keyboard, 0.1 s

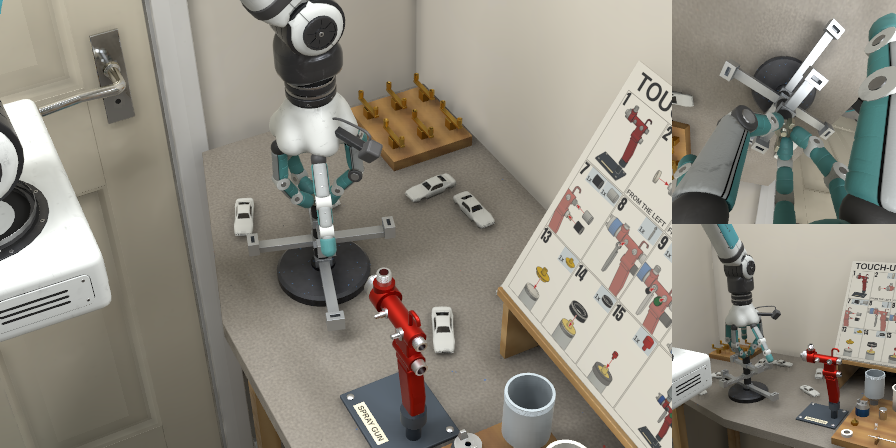R -61 891 1072, 0 100 0, -98 0 19, 14, tips 0 -14 146, 106 -34 135, 9 12 146, -8 13 144, -107 -34 134. Base. Camera 1030, -3 66 75, 100 4 0

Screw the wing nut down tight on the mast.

> e9 x14 index -1 0 1 little 1 0 1
